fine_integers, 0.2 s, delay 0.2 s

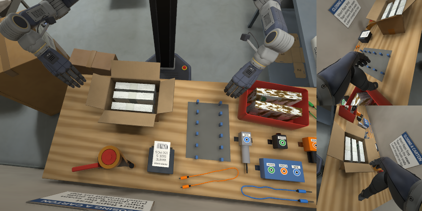R 463 -355 283, 0 0 -100, 57 82 0, 96, tips 15 -12 123, 21 106 124, 4 106 125, -13 107 122, -28 104 102. L 454 342 193, 0 0 -100, -73 68 0, 70, tips 15 -4 124, 21 -89 125, 4 -89 125, -13 -89 122, -27 -90 109. Base. Camera 811 64 926, -32 -7 -94, -6 100 -5
46329,-35496,28324,9367,29984,-61,9600,1494,-1204,12306,2111,10566,12424,395,10634,12532,-1254,10670,12162,-2815,10436,10223,45381,34207,19262,12586,-28782,-19,7009,1544,-419,12419,2138,-8908,12532,413,-8949,12523,-1255,-8948,12204,-2742,-9017,10887,0,0,0

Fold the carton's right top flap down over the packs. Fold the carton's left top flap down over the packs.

49594,-32135,26026,4946,31064,-48,9600,1492,-1200,12307,2112,10562,12425,393,10631,12533,-1256,10666,12164,-2816,10434,10224,45331,24086,20929,8803,-30139,90,7010,1551,-429,12421,2143,-8914,12529,414,-8932,12545,-1252,-8968,12204,-2763,-9175,10875,-4,-1,0
